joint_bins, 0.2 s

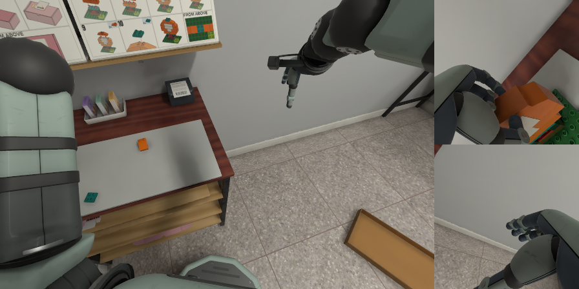R joints 153 14 41 96 46 -22 -11, 550 -115 1104, 0 0 -100, 100 0 0, 81, tips 13 -10 103, 18 89 104, 3 90 105, -11 90 102. L joints 126 10 -55 89 -2 -37 77, 375 619 939, 0 -1 -100, 46 -89 1, 17, tips 14 -19 90, 14 -60 92, 6 -38 53, -9 -37 47. Torso joints 673. Base. Camera 128 12 1399, 60 8 -79, 14 -99 0

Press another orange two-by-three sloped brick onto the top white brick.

128 128 128 128 128 128 128 255 128 128 128 128 128 128 128 128 128 128 128 128 129 127 127 128 128 127 127 60 128 129 128 128 127 128 128 128 128 128 128 128 128 128 128 128
